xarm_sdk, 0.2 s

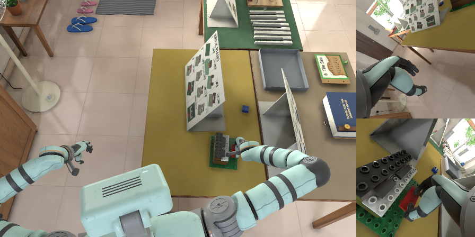R 411 -440 817, -3 11 -99, 95 -31 -6, 17, tips 13 13 91, 15 48 92, 6 37 63. L 447 201 959, 0 0 -100, -82 57 0, 39, tips 12 -13 104, 18 -65 105, 3 -65 105. Base. Camera -76 -69 2014, 50 -10 -86, -20 -98 0
right.set_servo_cartesian([410.7, -439.5, 816.7, -176.3, -5.2, 71.6])
right.set_gripper_position(179)
right.move_thumb(13.3, 13.0, 90.7)
right.move_index(15.3, 48.3, 91.7)
right.move_middle(5.5, 37.0, 62.8)
left.set_servo_cartesian([447.3, 201.0, 958.9, -179.9, -0.1, -125.1])
left.set_gripper_position(408)
left.move_thumb(12.4, -13.5, 104.1)
left.move_index(17.8, -64.6, 105.0)
left.move_middle(3.2, -64.9, 105.1)
base.move(0.0, 0.0, 0.0)

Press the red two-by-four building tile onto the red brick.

right.set_servo_cartesian([410.7, -439.7, 814.2, -176.3, -5.1, 71.6])
right.set_gripper_position(159)
right.move_thumb(13.3, 12.8, 90.7)
right.move_index(16.3, 43.3, 91.7)
right.move_middle(5.5, 37.1, 62.9)
left.set_servo_cartesian([447.4, 201.1, 958.8, -179.9, -0.1, -125.1])
left.set_gripper_position(413)
left.move_thumb(12.6, -13.2, 104.1)
left.move_index(17.8, -65.1, 105.0)
left.move_middle(3.2, -65.7, 105.4)
base.move(0.0, -0.1, 0.0)
